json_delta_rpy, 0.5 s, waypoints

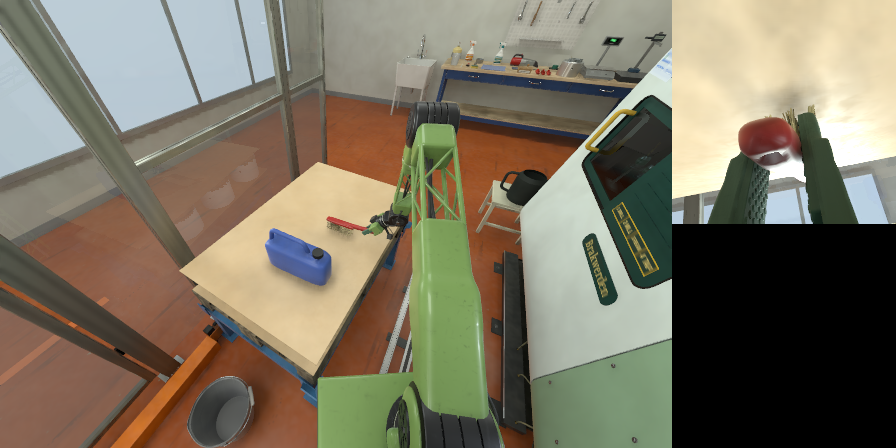R 893 -2 835, 32 55 -77, -86 50 0, 21. Base. Head -3 44. Camera 22 190 1741, 72 -4 -69, -5 -100 0

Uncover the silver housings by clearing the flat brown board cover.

{"arm": {"position": {"x": -0.6, "y": -0.7, "z": 195.9}, "rotation": {"roll": 0.7, "pitch": -0.5, "yaw": 0.0}, "grip": 0.00}, "base": {"forward": -0.1, "left": 0.1, "turn_left": 0.0}, "head": {"pan": 0.1, "tilt": 0.0}}
